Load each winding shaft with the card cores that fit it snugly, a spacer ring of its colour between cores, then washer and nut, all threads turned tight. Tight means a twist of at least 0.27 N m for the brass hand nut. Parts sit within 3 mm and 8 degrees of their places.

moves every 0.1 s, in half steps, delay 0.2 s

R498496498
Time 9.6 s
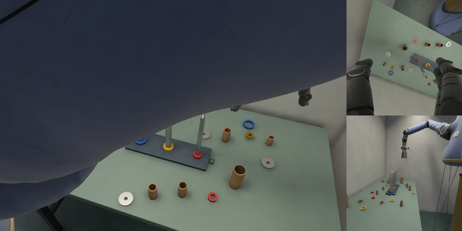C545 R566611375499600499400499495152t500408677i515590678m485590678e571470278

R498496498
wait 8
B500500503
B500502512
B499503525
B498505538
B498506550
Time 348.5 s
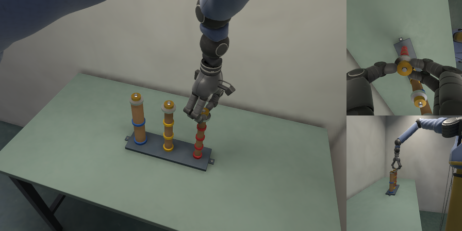C545 R531655407499600500425500433025t500474658i515521659m485521660e540490328

R496498498498604500500e517544487
R496498498500602500500
R496498498500602500500e517544485
R496498498500602500500
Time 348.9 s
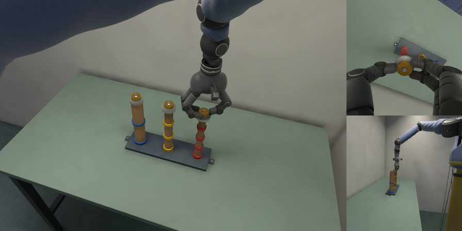C545 R531655406499600500400499501025t500474658i515521659m485521660e543498322

R496498498500602500500e514544489
R496498498498602500500
R496498498498604500500e514544489
R496498500500604500500
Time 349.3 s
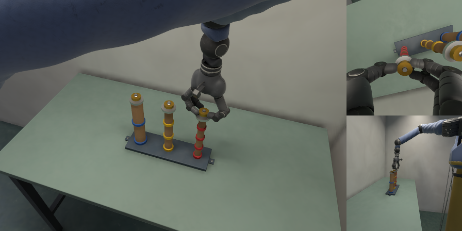C545 R531655406499600500426499568025t500474658i515521660m485522660e546505317

R496498500500602500500
R496498498500602500500e510542492
R496498500500602500500
R498500500500604500500e510546492
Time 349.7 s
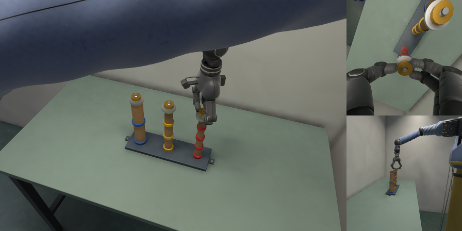C545 R531655406499600500491500600025t500475658i515522660m485522660e549512313

R498500500498604500500
R498498498498602500500
R498498500500576498500e504530502
R498498498500538498500
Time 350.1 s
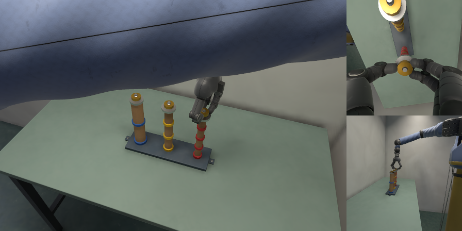C545 R531655406499600500561501579025t500475658i515522660m485522660e550520310

R498498498500510500500
hold
hold
R498498500500498500500t500503499i500497499m500497499
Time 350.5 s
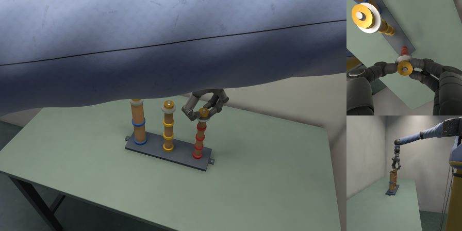C545 R531655406500600500585501553025t500475658i515522660m485522660e551523309

R498498502500496500500t500499500i500500501m500500501
R498498502500494500500t500498500i500502500m500502500
R498498500500492500500t500497500i500503500m500503500
R496498500500486500500t500497500i500504500m500505500
R496498500500478500500t500497500i500504500m500504500
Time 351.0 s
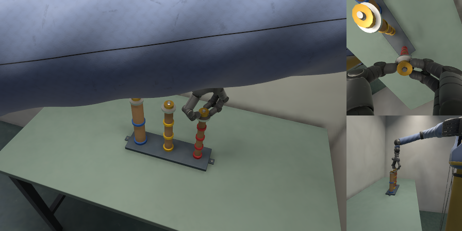C545 R531655407499600500583501555027t500473658i515522660m485522660e551523309

R496496502502454500500t500499500m500504500
R498496502502424500500i500502500e497482514
R498496500500404498500
R496498500500400498500i500501500e495474522
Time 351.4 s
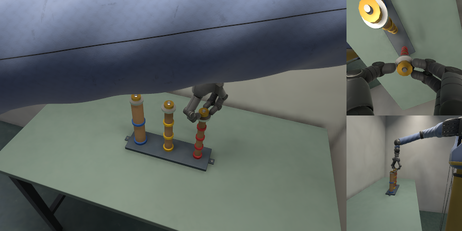C545 R531655407499600500572501570035t500470658i515527660m485527660e551521310

R496498500500398500500
R496498500500398500500
R498496500500398500500e491470526
R496496500500398500500
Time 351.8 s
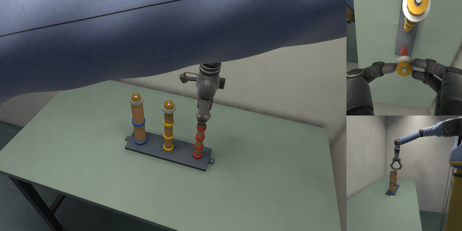C545 R531655407500600500510500600036t500470658i515528660m485528660e549515313

R496496500500398500500e491474524
R498498500500398500500
R498498500500398500500
R496496500502400500500e487472531
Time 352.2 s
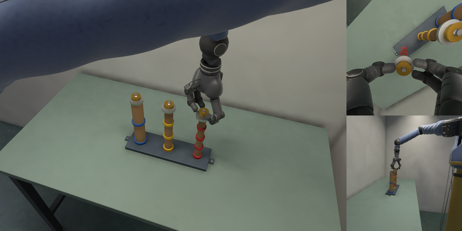C545 R531655407499600500440500580036t500470658i515528660m485529660e547507317

R496496500502400500500
R498496500502398500500e487474529
R498496500500398498500e487476531
R496498500500398498500
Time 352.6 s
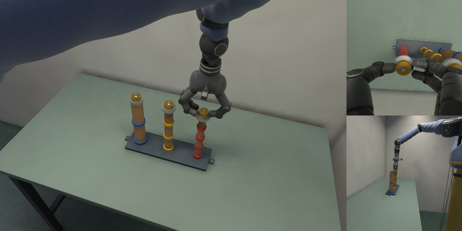C545 R531655407499600500402499520036t500470658i515528660m485529660e544499321

R496498500500398500500
R498498500500398500500e485476533
R498496500500398500500
R496496500500396500500
